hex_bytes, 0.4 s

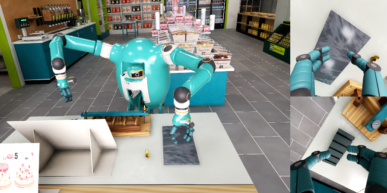R -514 533 1207, 0 100 0, 62 0 -78, 36, tips 0 -27 130, 12 26 131, -12 26 130. L 139 614 864, 0 100 1, -91 1 -42, 43, tips 0 31 145, 12 -30 146, -12 -30 146. Base. Camera 696, -2 40 91, 100 5 0

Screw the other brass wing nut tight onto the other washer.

800800800800800800B66800800800800800800800800800800800800800800800A758008008008008008008008008008566405E8
